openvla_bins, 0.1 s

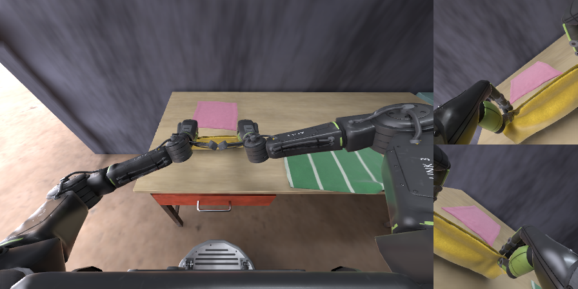R 104 -43 644, 0 22 98, -1 -98 22, 2, tips 16 31 124, 21 47 125, 4 47 125, -12 46 122, -28 49 109. L -97 -44 646, 0 22 97, -1 97 -22, 0, tips 16 -32 123, 22 -47 125, 8 -47 126, -12 -47 122, -28 -49 110. Base. Head 0 49. Camera 1362, 0 -66 -75

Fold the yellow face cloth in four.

129 136 126 130 128 128 0 128 128 128 128 128 128 128 128 128 128 128 128 128 128 128 128 136 126 130 128 128 0 128 128 128 128 128 128 128 128 128 128 128 128 128 128 128 128 128 128 128 128
